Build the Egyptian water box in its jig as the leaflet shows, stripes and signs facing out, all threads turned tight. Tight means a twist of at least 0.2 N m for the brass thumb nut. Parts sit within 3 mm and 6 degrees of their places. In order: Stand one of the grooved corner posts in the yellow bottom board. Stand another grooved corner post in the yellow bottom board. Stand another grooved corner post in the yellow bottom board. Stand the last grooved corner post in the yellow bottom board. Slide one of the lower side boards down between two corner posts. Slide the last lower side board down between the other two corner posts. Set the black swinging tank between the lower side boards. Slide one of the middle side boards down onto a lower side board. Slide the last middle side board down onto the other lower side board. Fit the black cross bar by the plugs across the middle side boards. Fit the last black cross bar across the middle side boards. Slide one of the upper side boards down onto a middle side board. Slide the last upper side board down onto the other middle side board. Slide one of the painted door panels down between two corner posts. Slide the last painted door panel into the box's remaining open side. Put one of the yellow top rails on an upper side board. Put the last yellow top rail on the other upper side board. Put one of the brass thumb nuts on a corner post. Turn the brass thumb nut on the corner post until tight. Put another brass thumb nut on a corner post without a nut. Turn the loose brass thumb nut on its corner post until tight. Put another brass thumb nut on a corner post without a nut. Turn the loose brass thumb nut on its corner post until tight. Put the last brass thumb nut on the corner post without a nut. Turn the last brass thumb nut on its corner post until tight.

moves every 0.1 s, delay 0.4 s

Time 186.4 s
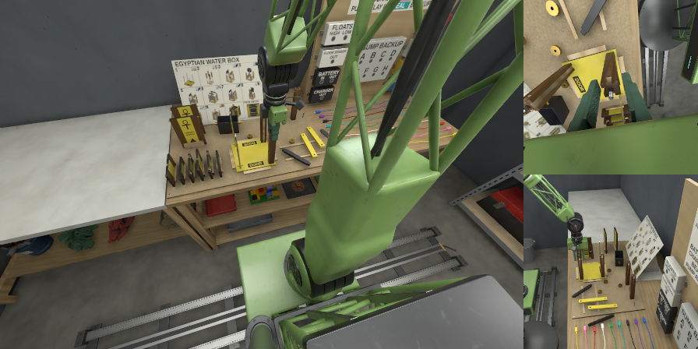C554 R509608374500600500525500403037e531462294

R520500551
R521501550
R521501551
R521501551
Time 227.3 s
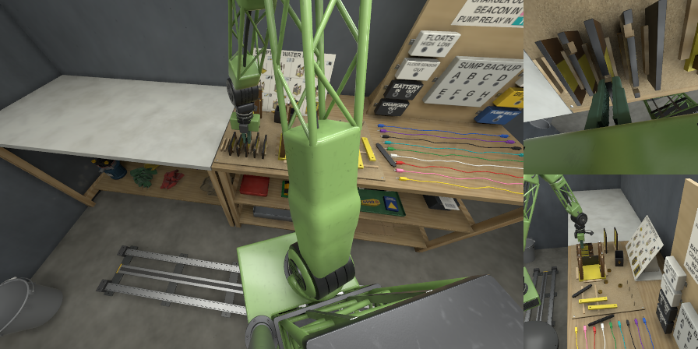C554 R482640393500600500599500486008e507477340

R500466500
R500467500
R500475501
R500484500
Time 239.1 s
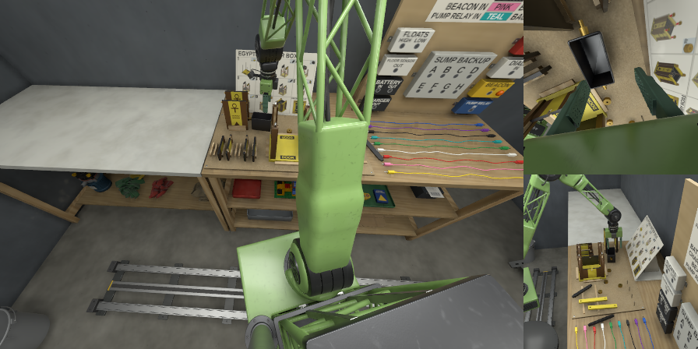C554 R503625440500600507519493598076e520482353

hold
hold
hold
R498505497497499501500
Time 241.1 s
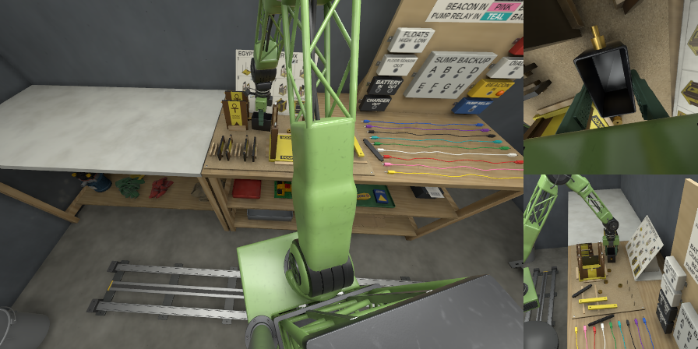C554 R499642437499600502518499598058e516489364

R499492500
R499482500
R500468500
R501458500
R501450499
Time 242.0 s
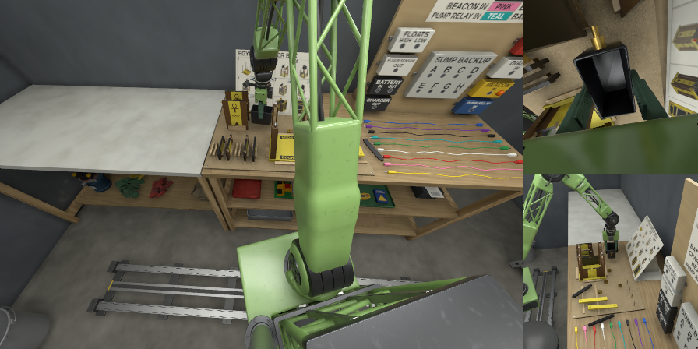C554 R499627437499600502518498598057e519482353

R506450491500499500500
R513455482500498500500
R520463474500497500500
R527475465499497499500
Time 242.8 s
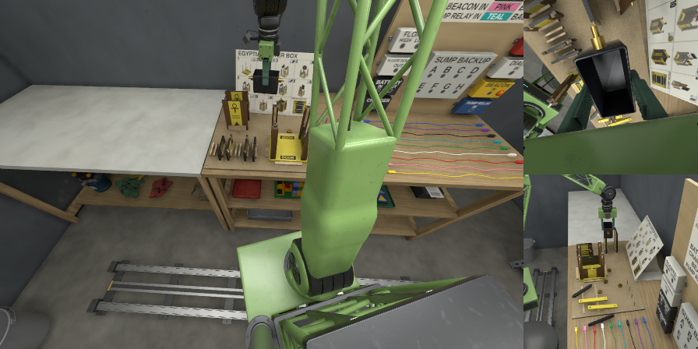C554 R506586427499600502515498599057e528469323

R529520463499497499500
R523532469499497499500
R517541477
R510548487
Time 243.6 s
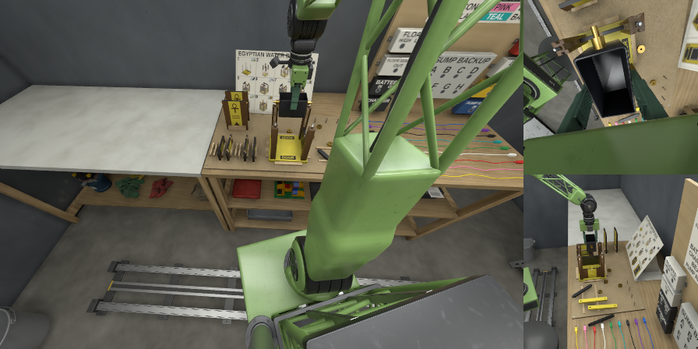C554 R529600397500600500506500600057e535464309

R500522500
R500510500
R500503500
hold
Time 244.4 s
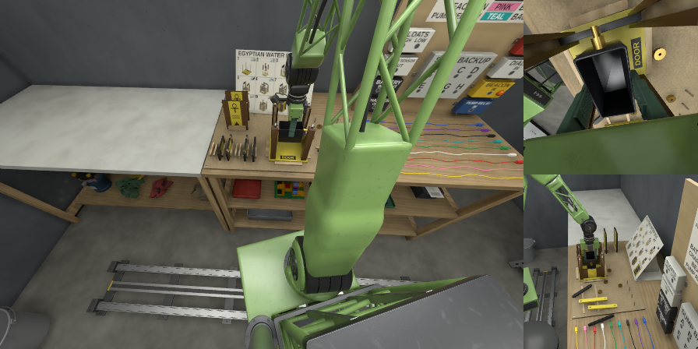C554 R529625397500600500506500600057e534469327

R500506500500499501500
R500512500
R500514500500499501500
R499512500
R500510500
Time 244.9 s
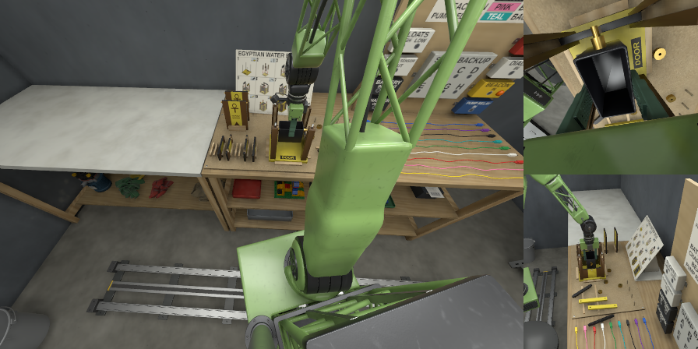C554 R529626397499600500506500600057e534470328

R500509500
R500508500
R500508500
R500505500
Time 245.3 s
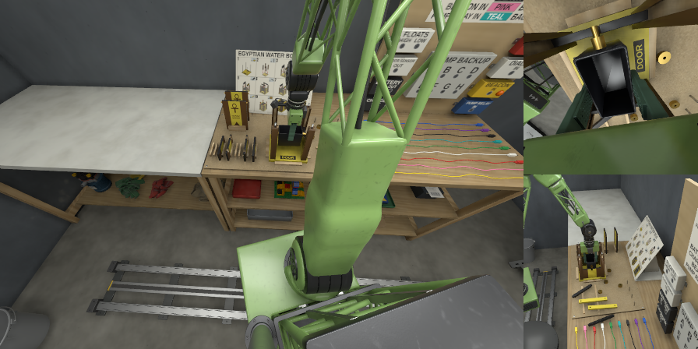C554 R529631397498600500505500600057e534472333

hold
hold
hold
hold
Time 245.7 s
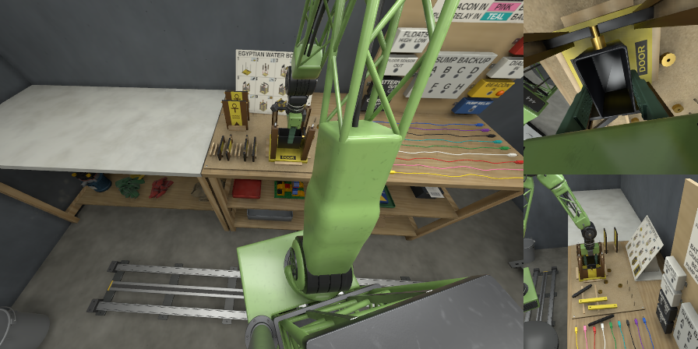C554 R529634397498600500505500600057e534473336

R500501500500500500512
hold
hold
hold
R500495500
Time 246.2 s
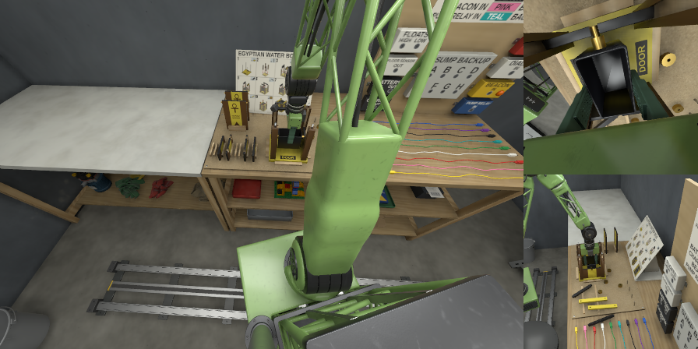C554 R529635397498600500505500600060e534473336

R500488500
R500476500
R500464500
R500454499
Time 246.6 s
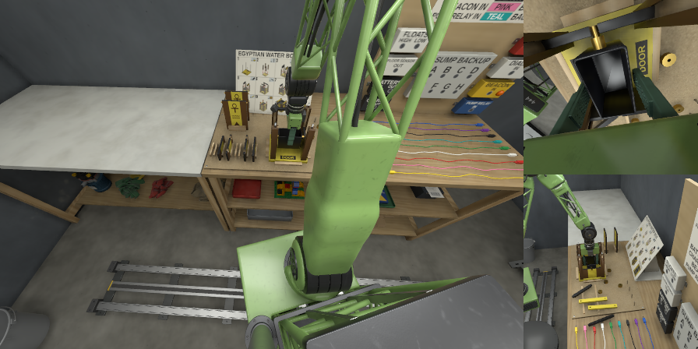C554 R529635396498600500505500600069e534473336

R500449499
R498448500500499500500
R494448500500496500500
R483457499499489500460
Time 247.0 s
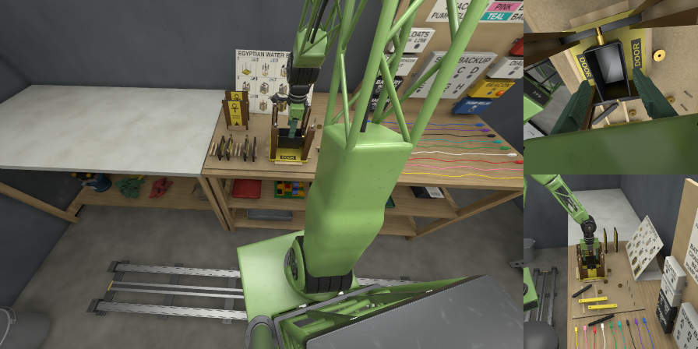C554 R529619396498600501505500600069e535468322

R470472498499480500460
R459492498500473500460
R455509498500470500469
R454521498500470500500
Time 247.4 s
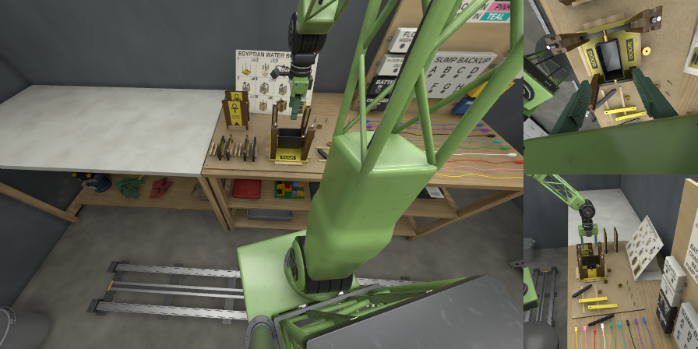C554 R526598396498600500497500600066e535464305

R454527498500470500500
R454528496500469500500
R454529497500469500500
R455529497500470501500
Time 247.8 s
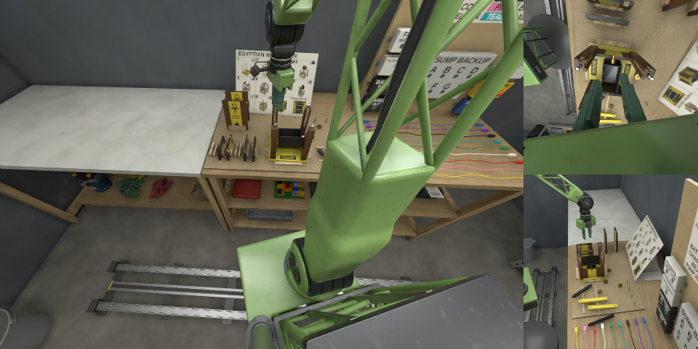C554 R508599395499600500456500590029e529464307

R455528497500470501500
R454528498500470500500
R454528498500470500500
R458530498501472501500
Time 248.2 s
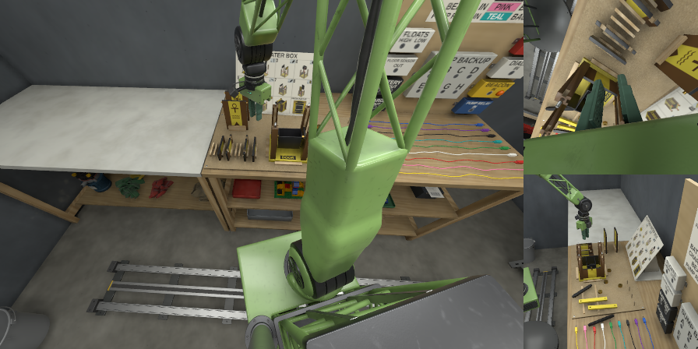C554 R488611394500600499421500561024e519468317

R464532497501476501500
R474530498500483501500
R487524499500492501500
R497515500500498501500
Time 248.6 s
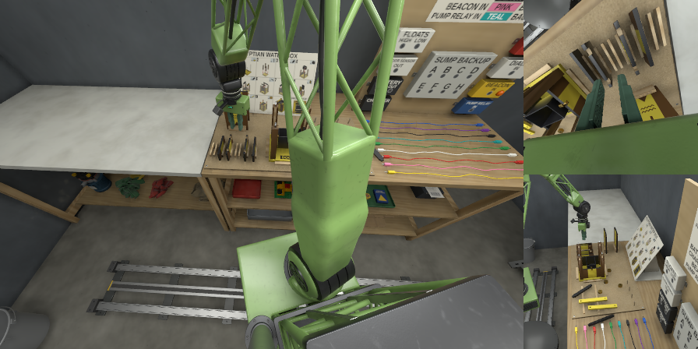C554 R469624393501600500402501521024e506473327

R500507500
R500502500500500500500
hold
R500500500
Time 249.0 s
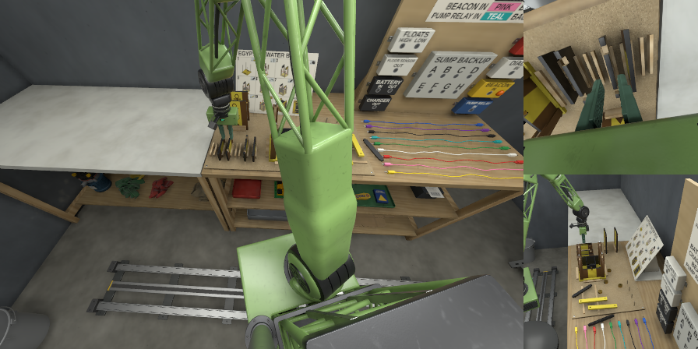C554 R462634393500600500400500506024e498477335

hold
hold
hold
R500506500
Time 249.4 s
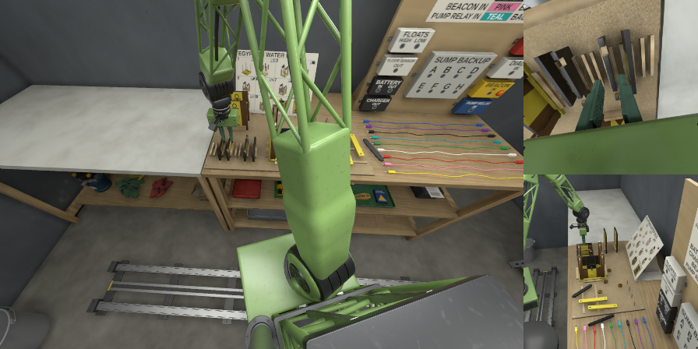C554 R462634393500600500400500505024e498478335

R499513500
R499521500
R500525500
R500521501
R500514500
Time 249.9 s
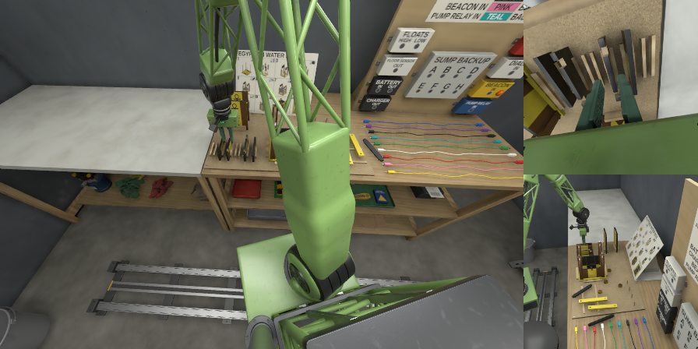C554 R462637393500600500400500506024e496479337

R500506499
hold
R500501500
R500500500500500500476
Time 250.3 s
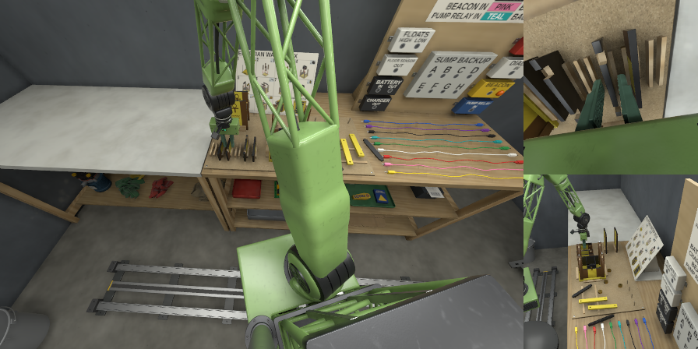C554 R462646393500600500400500506024e493483343

hold
R500500500
hold
hold
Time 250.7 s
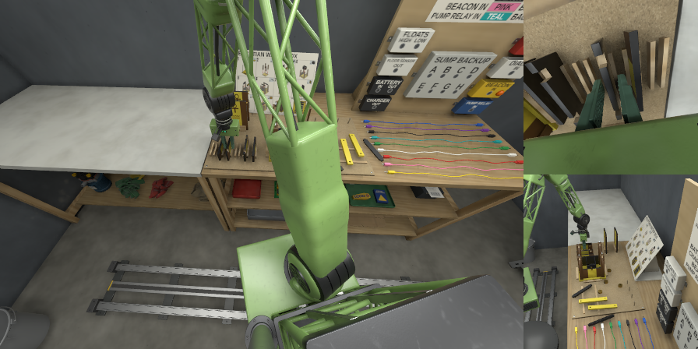C554 R462646393500600500400500506024e492483344

hold
hold
hold
R500492500
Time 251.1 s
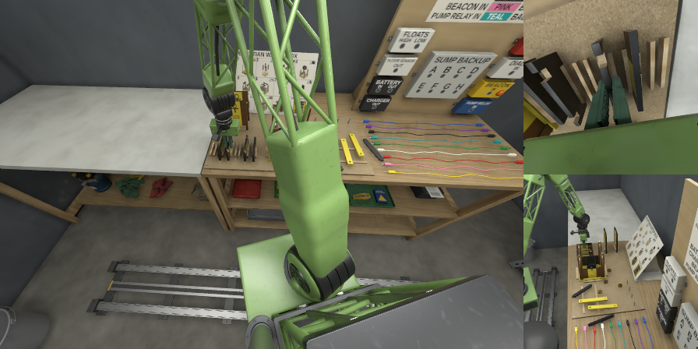C554 R461646393500600500400500506008e492483344

R501482500500501500500
R504469500500506500500
R507462501500513500500
R512466501500522500500
R516475502500528500500
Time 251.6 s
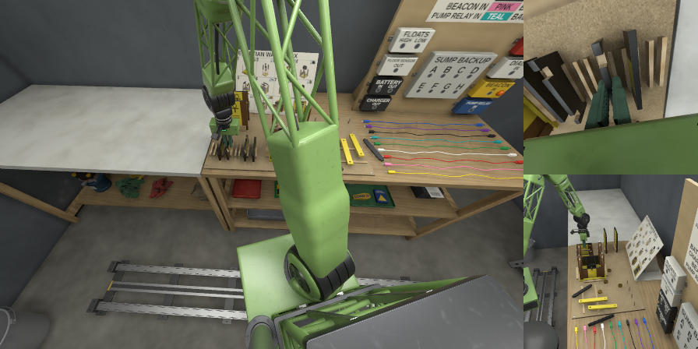C554 R462643393500600500400500506008e494481341

R518481503500531500500
R518481502500532500500
R517481502500532500500
R518481502499532500500
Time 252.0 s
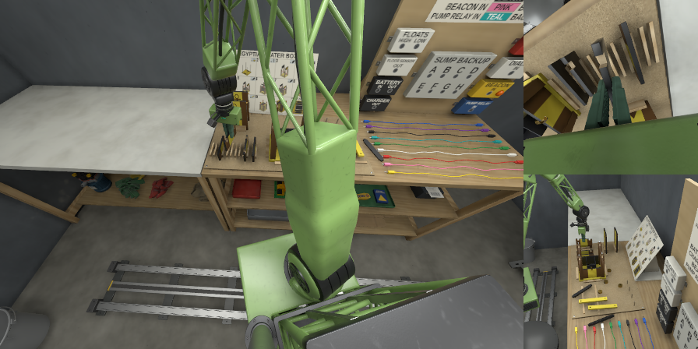C554 R466629393500600500407500535008e503475331

R518480502500532500500
R518481502500532499500
R518481502500531499500
R518481502500531500500
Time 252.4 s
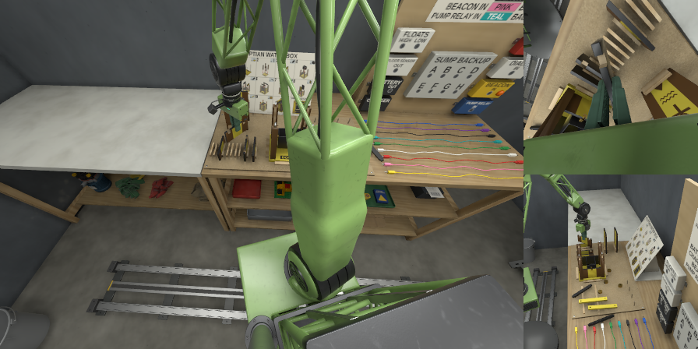C554 R474620394499600500434500575008e510471325

R518481501500532500500
R517481501500532500500
R518481502500532500500
R518480502500531500500
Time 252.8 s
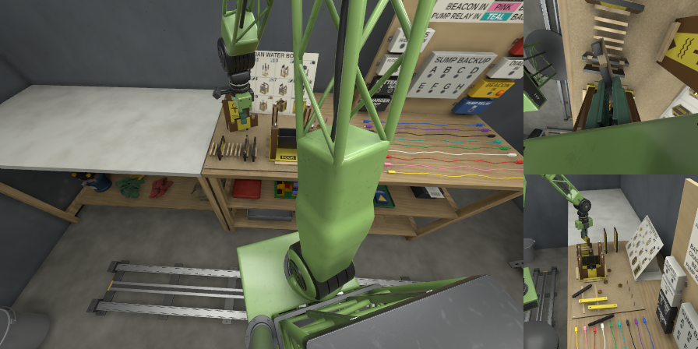C554 R482612395500600500476500597008e516468319

R518481502499531500500
R517481503499532500500
R518481502500532499500
R518481501500532499500
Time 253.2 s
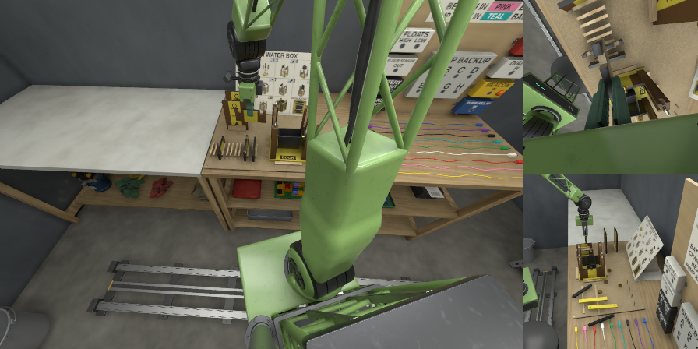C554 R490603395500600501524500597008e522466312

R518481502500532500500
R518480502500531500500
R517481502500531500500
R518482502500532500500
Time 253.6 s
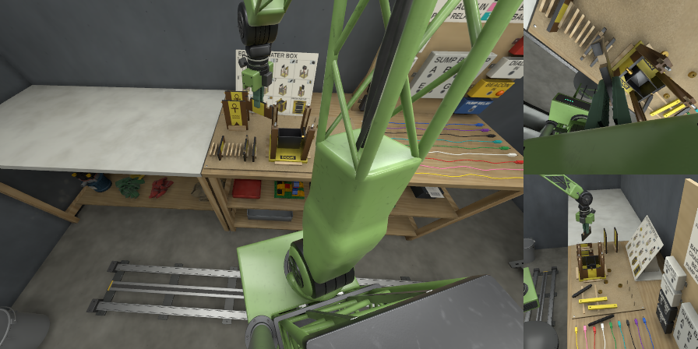C554 R498595396500600500566500575008e526464307

R518485502500532500500
R517493502500531499500
R514513502500526499500
R511531501500519500500
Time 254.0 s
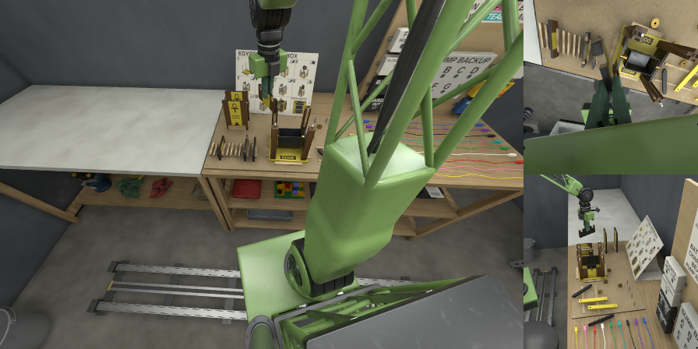C554 R504588397500600500591500542008e529463303

R506532501500511500500
R502523500
R500511499
R500504500
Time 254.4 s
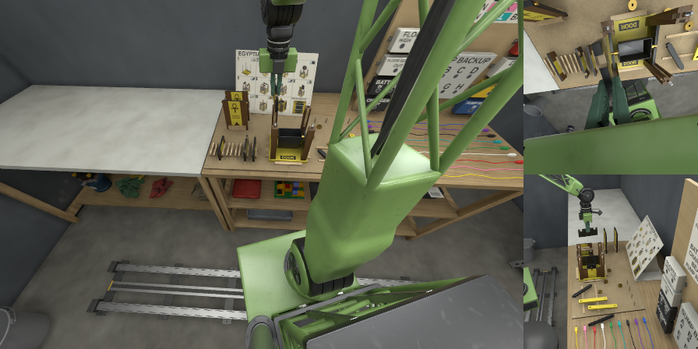C554 R512591398500600500600500498008e531464304

hold
hold
hold
hold
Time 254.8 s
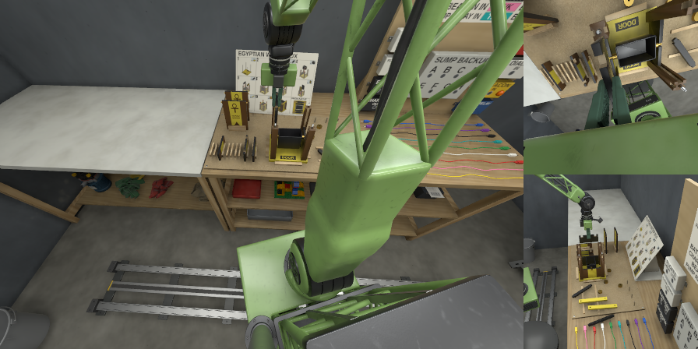C554 R512598398500600500600500494008e530464307

hold
R500504501
R499509501
R499511501
R500509500
R500508500
R500507500
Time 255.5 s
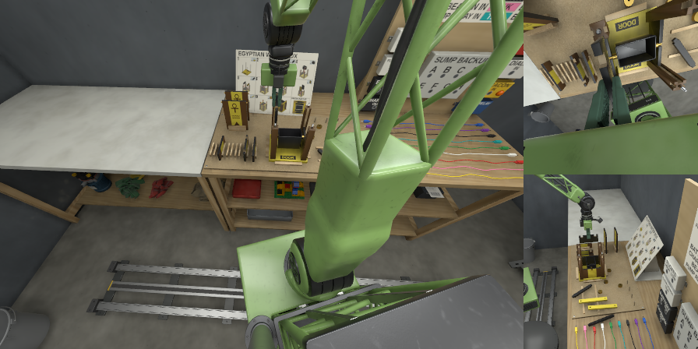C554 R512599398500600500600500494008e530465309

R500504500
hold
hold
hold
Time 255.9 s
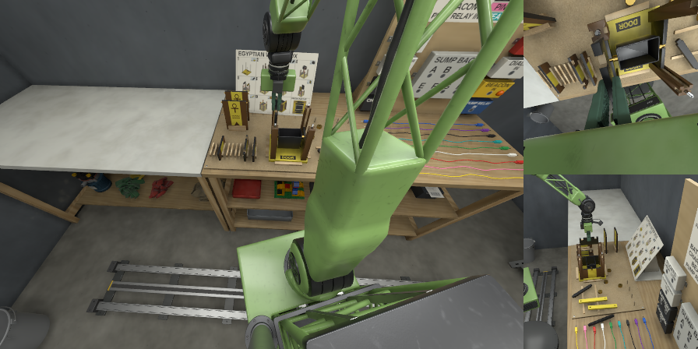C554 R512603398500600500600500494008e529465311

hold
R500508500
R500517500
R500528501
R500534500
R500536500
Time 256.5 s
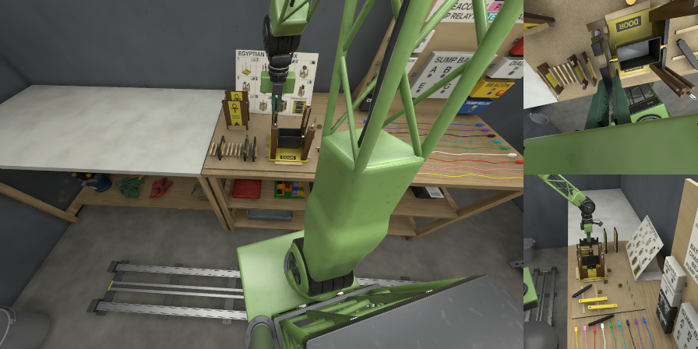C554 R512604398500600500600500494008e529465312

R500531500
R500522500
R500513500
R500506500
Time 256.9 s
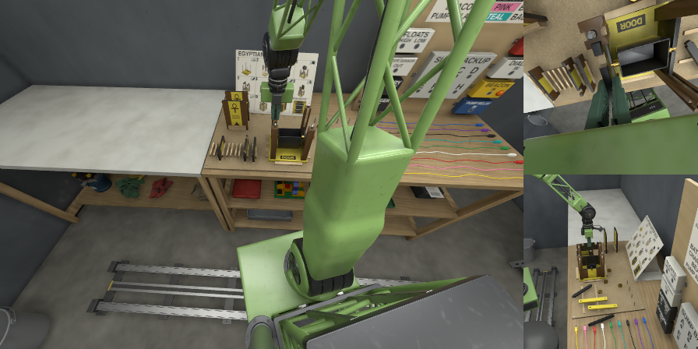C554 R512617398500600500600500494008e527469323

R500502500
hold
hold
hold
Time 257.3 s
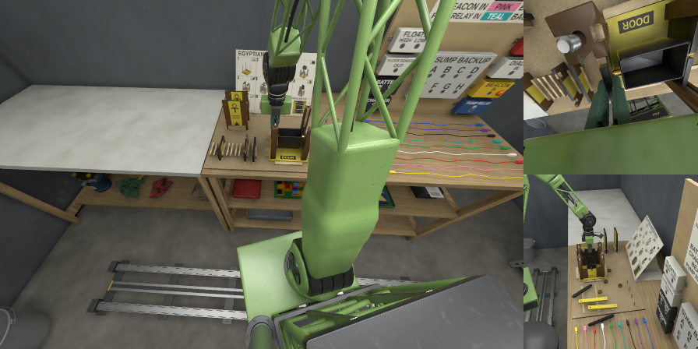C554 R512625398500600500600500494008e526470328

R500501500500500500513
hold
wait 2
R500495500
R500489500
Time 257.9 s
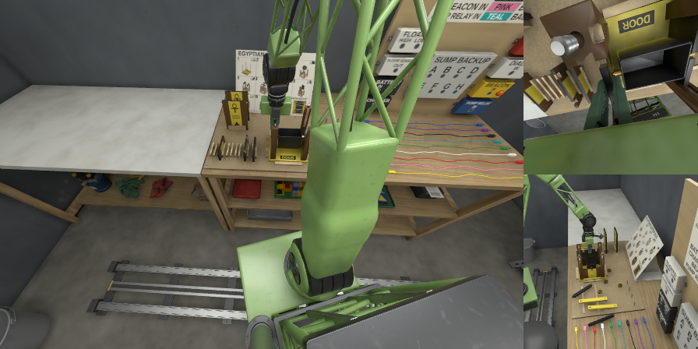C554 R512626398500600500600500494020e526471329

R498479499
R495469499
R485468497500500500503
R470479494
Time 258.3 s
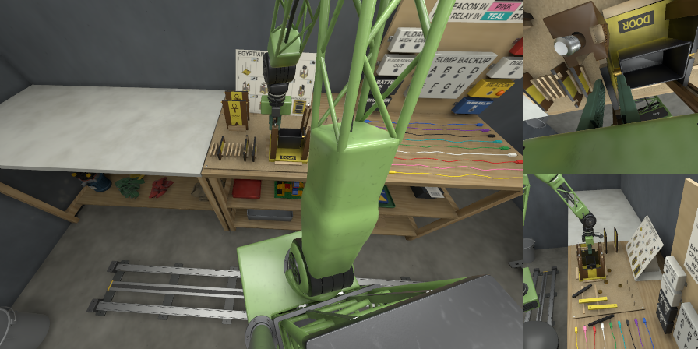C554 R512623398500600500600500494021e526470327

R458495492
R454507490
R456518491
R461528492
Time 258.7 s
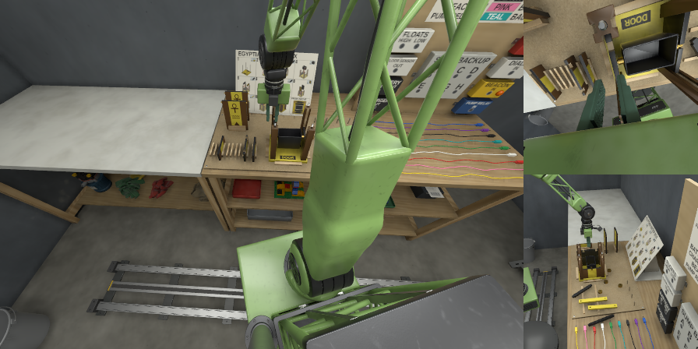C554 R505612397500600500600500494024e526467317

R470536494
R480539496
R490535498
R496525499
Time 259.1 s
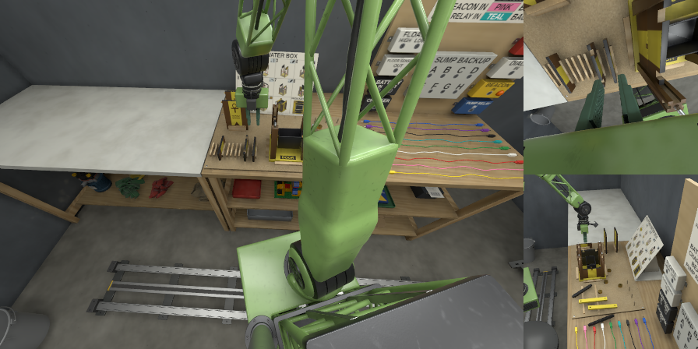C554 R487618393501600500600499494024e516469322

R499515499
hold
R500501500
hold
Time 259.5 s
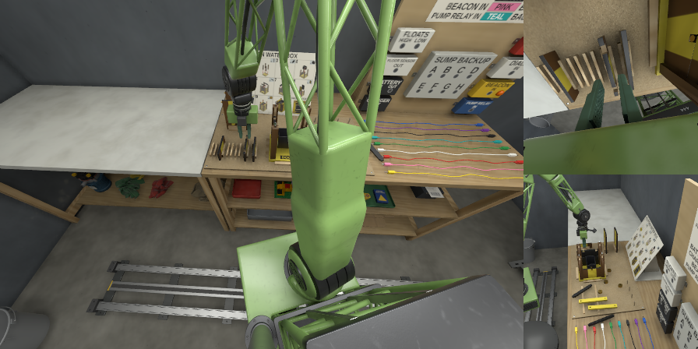C554 R481633392500600500600500494024e509474332

hold
hold
R500506501
R500513501
R500521501
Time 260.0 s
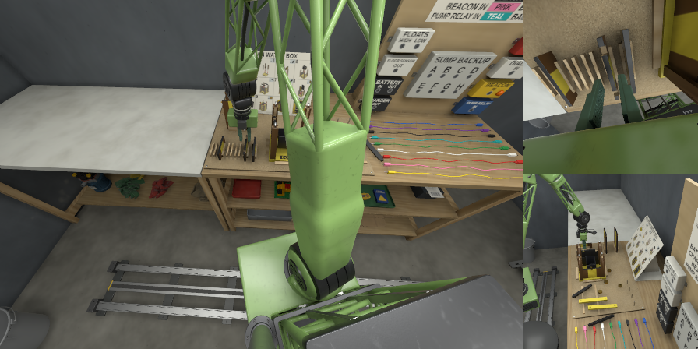C554 R481634392500600500600500494024e508475334

R500524500
R500522500
R500515499
R500507500
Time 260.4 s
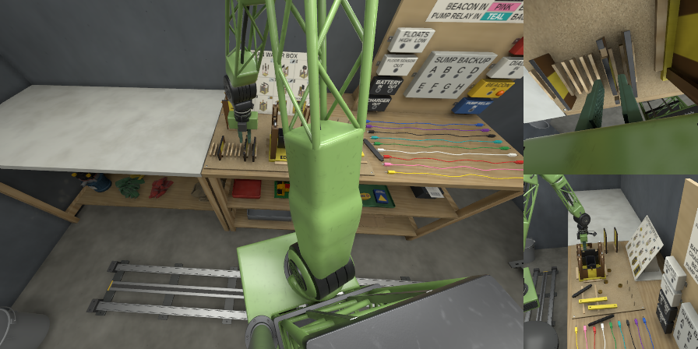C554 R481639392500600500600500494024e506477338

hold
hold
R500500500500500500476
hold
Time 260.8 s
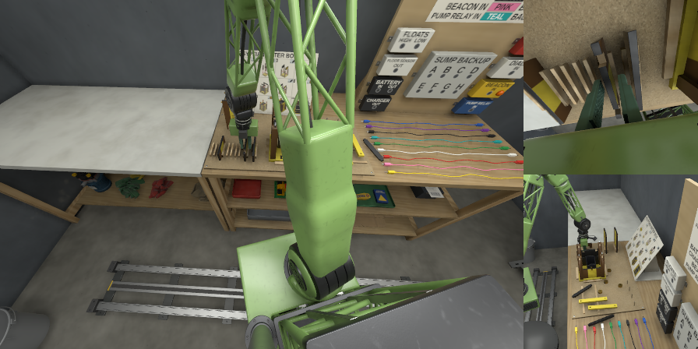C554 R481646392500600500600500494024e503480344

hold
hold
hold
hold
hold
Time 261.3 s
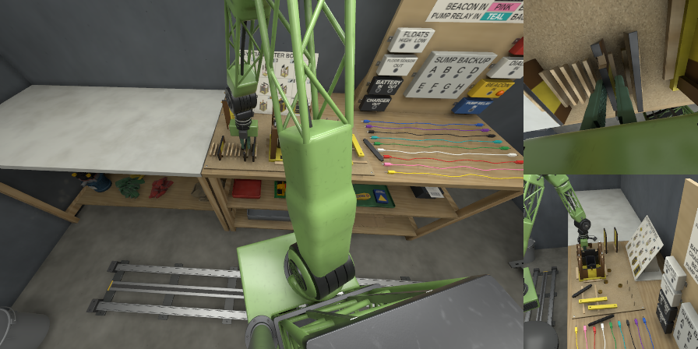C554 R481646392500600500600500494009e503480344

hold
R500492500
R500483500
R500469499
R500459500
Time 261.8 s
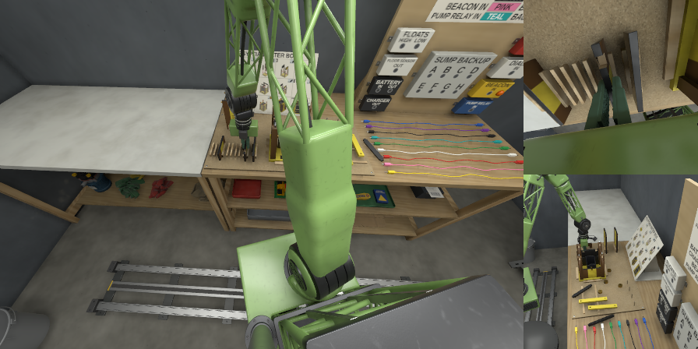C554 R481646392500600500600500494008e503480344

R501452499
R501450500
R504449500
R509450501
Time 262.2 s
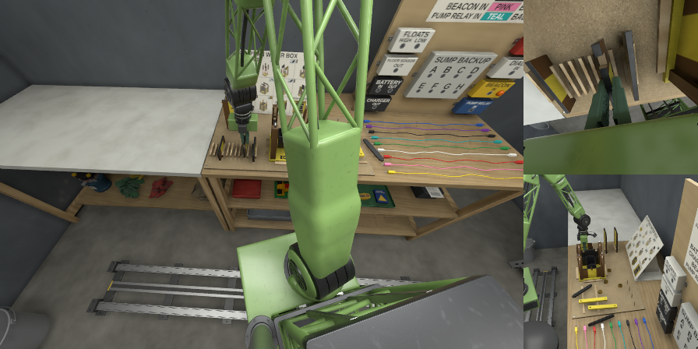C554 R481634392500600500600500494008e508475334

R518453502
R526457502
R535464502
R541471503
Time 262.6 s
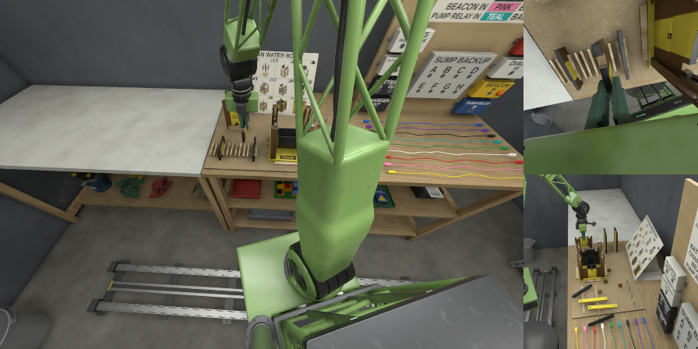C554 R483612392500600500600500494008e517468317

R546478503
R549482503
R550484503
R550485504
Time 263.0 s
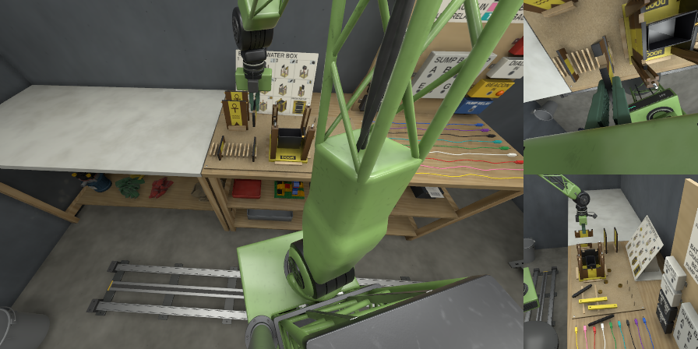C554 R497596393499600500600501494008e527464304

R550485504
R550486504
R550493503
R548504504500501499500
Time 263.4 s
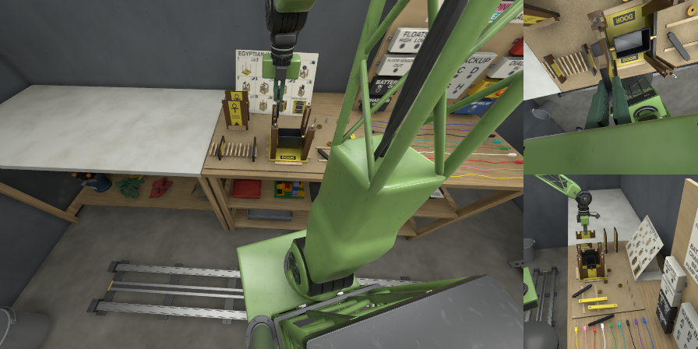C554 R518588394499600500600501494008e533462298

R537520503
R524532502
R512532501
R505522500
